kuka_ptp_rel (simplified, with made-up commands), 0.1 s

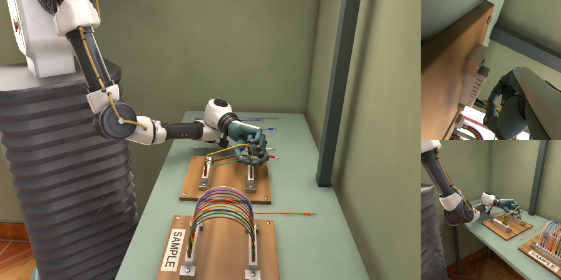R joints 2 21 77 -56 -85 21, 312 -556 53, -62 -73 -30, 76 -65 0, 0, tips 17 38 105, 19 52 108, 7 45 62, -10 43 56, -22 42 51. Torso joints 366. Base. Camera -227 -1154 513, 51 74 -44, 82 -57 -1

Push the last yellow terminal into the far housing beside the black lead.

PTP_REL {A1 0.24, A2 -0.16, A3 -0.72, A4 -0.21, A5 0.32, A6 0.39}
